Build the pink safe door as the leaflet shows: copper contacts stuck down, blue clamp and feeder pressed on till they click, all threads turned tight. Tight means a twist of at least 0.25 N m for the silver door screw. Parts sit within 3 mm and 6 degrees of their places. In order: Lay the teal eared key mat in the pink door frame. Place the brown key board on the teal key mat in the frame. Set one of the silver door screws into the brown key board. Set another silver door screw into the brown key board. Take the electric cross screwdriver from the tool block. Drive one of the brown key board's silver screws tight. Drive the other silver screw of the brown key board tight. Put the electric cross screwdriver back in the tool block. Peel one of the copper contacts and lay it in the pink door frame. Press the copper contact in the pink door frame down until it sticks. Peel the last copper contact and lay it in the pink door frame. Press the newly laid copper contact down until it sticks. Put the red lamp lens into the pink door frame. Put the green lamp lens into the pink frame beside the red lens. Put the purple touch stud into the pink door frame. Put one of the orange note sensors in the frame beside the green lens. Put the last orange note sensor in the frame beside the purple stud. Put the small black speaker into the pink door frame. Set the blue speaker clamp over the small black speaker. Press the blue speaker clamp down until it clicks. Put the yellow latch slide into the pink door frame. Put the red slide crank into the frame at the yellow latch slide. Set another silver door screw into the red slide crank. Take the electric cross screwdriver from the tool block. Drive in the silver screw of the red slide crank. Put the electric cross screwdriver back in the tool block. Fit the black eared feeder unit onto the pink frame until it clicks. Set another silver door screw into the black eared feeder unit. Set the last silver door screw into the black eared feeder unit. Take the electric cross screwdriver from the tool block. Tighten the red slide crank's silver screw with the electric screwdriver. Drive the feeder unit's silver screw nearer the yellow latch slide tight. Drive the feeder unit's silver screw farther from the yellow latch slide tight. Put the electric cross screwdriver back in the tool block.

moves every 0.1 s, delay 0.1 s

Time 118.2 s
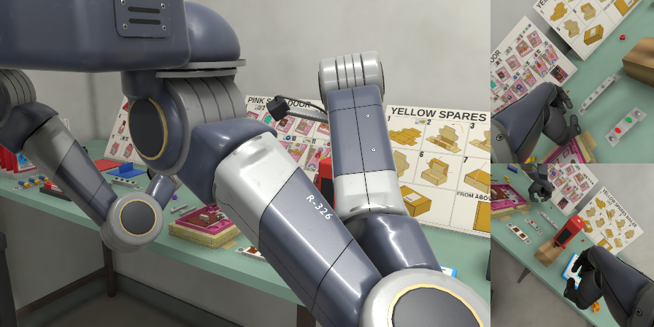C516 R540568401500600500542500591004t518533606i518561608m506544574r490540566l479539559e530558311 L524592488505600503419506441005t518468607i518438608m506457574r490459566l479461560e454576418

L543504501500518499500e516480518
L539507501500517499500
L526509500500512498500
L513510499500507498500
L504507499
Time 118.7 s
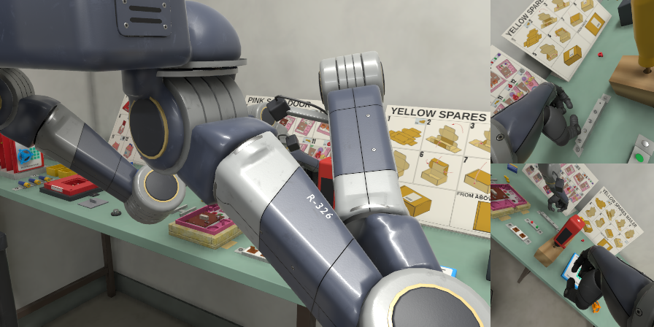C516 R540568401500600500542500591004t518533606i518561608m506544574r490540566l479539559e530558311 L539596489506600502408506461005t518468607i518438608m506457574r490459566l479461560e460568426

hold
hold
hold
hold
L502507492
L506514485
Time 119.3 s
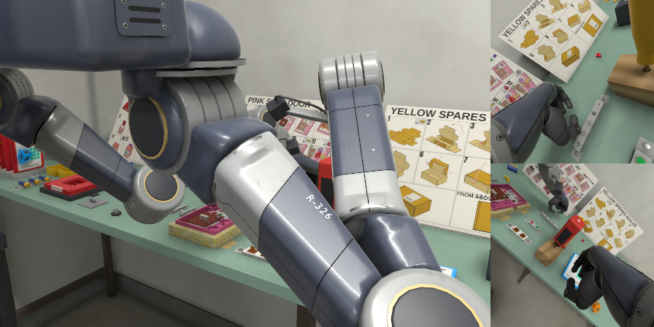C516 R540568401500600500542500591004t518533606i518561608m506544574r490540566l479539559e530558311 L539597489507600502408507461005t518468607i518438608m506457574r490459566l479461560e459569426

L506519483501501500500
L504519487
L502517493
L500513497
L499508499
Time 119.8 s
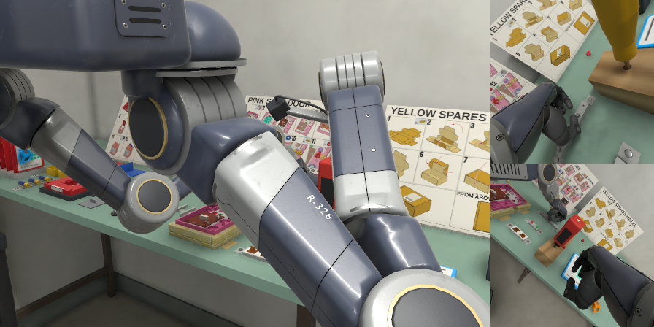C516 R540568401500600500542500591004t518533606i518561608m506544574r490540566l479539559e530558311 L542607482506600503408507462005t518468607i518438608m506457574r490459566l479461560e456572423

L499504500
hold
hold
hold
L499500500
L499501499500499500500
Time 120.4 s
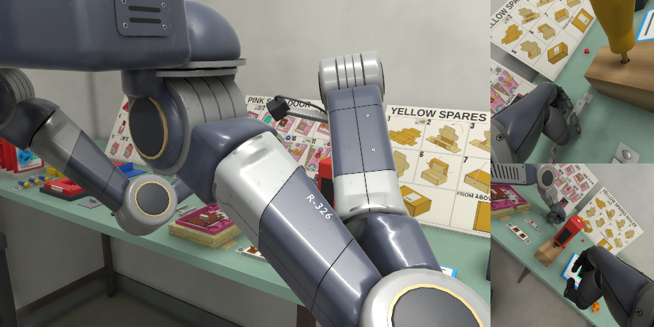C516 R540568401500600500542500591004t518533606i518561608m506544574r490540566l479539559e530558311 L542609482507600503408507462005t518468607i518438608m506457574r490459566l479461560e456573423

L498502499
L498503500
hold
L499501500t499500500
Lt499500500
hold
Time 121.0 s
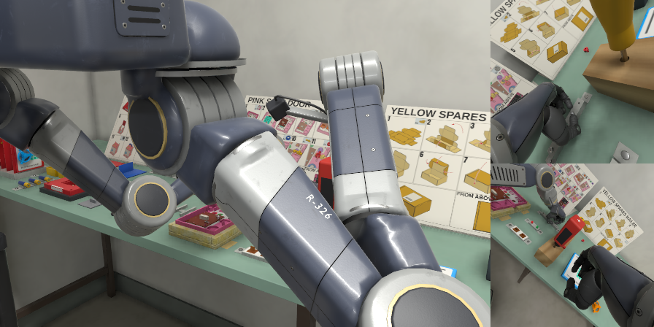C516 R540568401500600500542500591004t518533606i518561608m506544574r490540566l479539559e530558311 L542610482506600503408507461005t517468606i518438608m506457574r490459566l479461560e456573423

hold
Lt500496500i501505500
hold
Lt500496500i501505500
Li500505500
Lt500503500i500505500
Lt500503500i500501500
